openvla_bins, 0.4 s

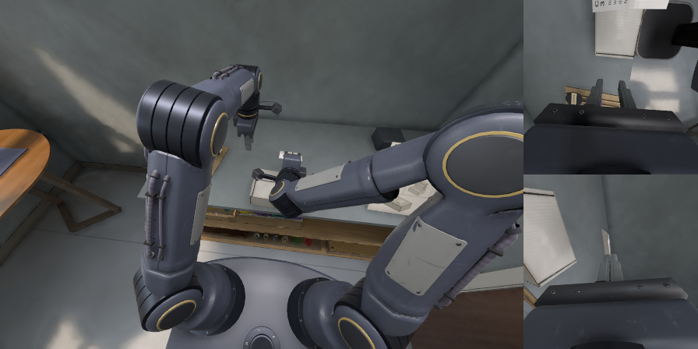R 95 -51 636, 16 -48 86, 7 -86 -50, 0. L -43 -111 680, -1 61 79, -17 78 -60, 28. Base. Head 7 54. Camera 777, 0 -58 -81

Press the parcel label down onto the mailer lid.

127 146 152 128 128 128 0 128 145 152 128 128 128 65 128 128 128 128 128
